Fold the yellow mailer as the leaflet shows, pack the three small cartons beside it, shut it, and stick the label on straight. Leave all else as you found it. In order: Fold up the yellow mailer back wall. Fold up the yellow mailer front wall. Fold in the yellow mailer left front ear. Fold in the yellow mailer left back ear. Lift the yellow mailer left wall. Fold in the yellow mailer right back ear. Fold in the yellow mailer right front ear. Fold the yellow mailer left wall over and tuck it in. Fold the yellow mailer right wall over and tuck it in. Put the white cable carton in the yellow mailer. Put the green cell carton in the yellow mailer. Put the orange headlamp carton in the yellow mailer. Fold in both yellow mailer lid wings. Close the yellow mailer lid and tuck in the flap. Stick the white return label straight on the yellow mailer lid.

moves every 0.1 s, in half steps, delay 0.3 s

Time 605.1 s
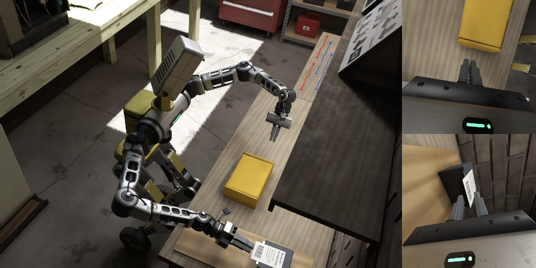C544 R561816425590521461519402492024e445782449 L594802554481591462410500544004e565763634

R498500499500500500476
hold
hold
hold
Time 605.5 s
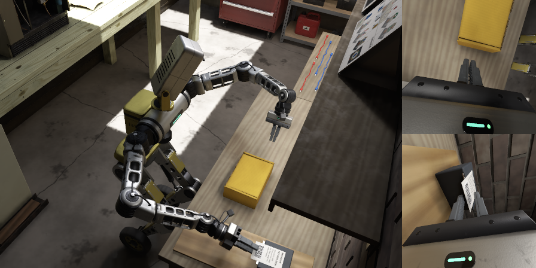C544 R563817424590521461519402492022e445782449 L594802554481591462410500544004e565763634

hold
hold
R500496500504500509500
R503484499508500518500
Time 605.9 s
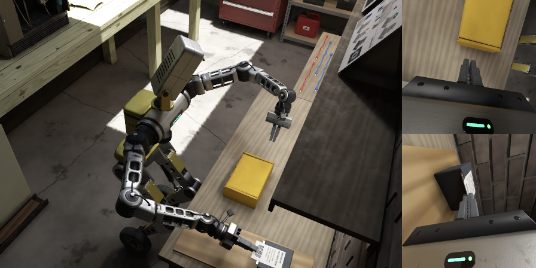C544 R563816424590520461518402492000e445782449 L594802554481591462410500544004e565763634

R504474498509500519500
R505472499506500517500e517448507 L500498500
R504472498503500511500e506468506
R503470499502500504500e501484503
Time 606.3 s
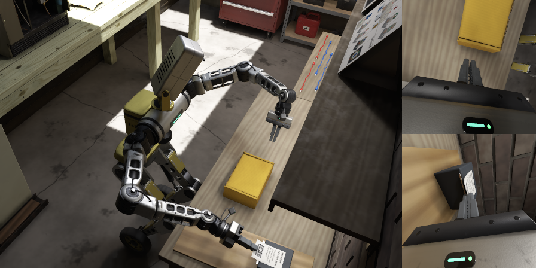C544 R564813424587531462528405488000e447774450 L594802554481591462410500544004e565763634

R503470499501500498500e497494501
R502468501499500495500e492508498
R503466506493500484500
R508462521490500478500
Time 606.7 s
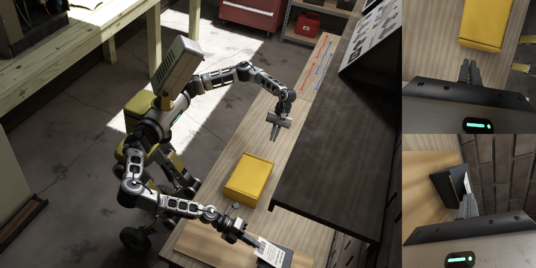C544 R564806424586535463532406486000e448769451 L594802554481591462410500544004e565763634

R518468552497502494500
R530478587506502513500
R532488604510502522500
R524498605510502522500e556450519
